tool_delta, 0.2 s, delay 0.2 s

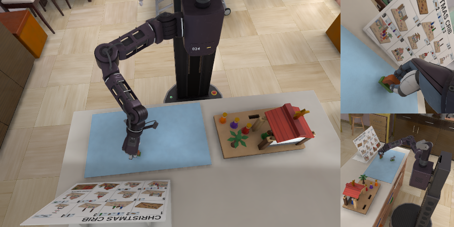R -216 792 250, -24 97 4, -16 0 -99, 11, tips 13 27 104, 20 50 105, 6 51 104, -8 34 52, -17 33 47. Base. Camera 1597, -6 87 48, 100 7 0

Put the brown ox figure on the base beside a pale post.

R486483416499499494489t502519493i498489496m499492496r500500497l500500497 B500500500
